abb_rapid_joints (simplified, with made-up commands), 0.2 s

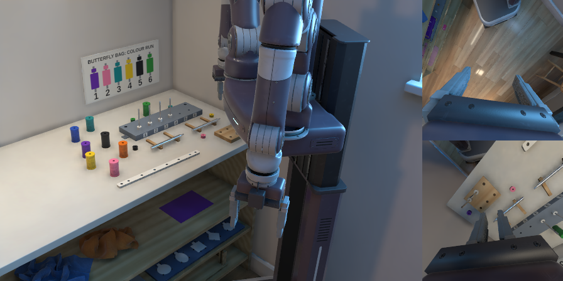R joints 92 26 35 115 7 3 -10, 50 -466 970, 1 -1 -100, 100 0 1, 24. L joints 60 12 31 127 0 11 -1, 181 402 1039, 0 -1 -100, -87 50 0, 94. Torso joints 850. Base. Camera 471 1184 1704, -19 -85 -48, -98 20 4
T_ROB_R: MoveAbsJ [92.2,26.1,35.3,115.4,7.1,2.9,-9.6], v10, fine, tool0;
T_ROB_R: g_MoveTo 24.3;
T_ROB_L: MoveAbsJ [60.5,11.8,30.8,127.0,0.2,10.9,-0.7], v10, fine, tool0;
T_ROB_L: g_MoveTo 94.0;
Set_torso [850.0];
Set_base [0.0,0.0,0.0];

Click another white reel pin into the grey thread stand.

T_ROB_R: MoveAbsJ [99.7,25.3,37.0,118.4,2.3,-0.7,-3.0], v300, fine, tool0;
T_ROB_L: MoveAbsJ [60.5,11.1,30.4,127.4,0.3,11.7,-0.8], v20, fine, tool0;
Set_torso [846.0];
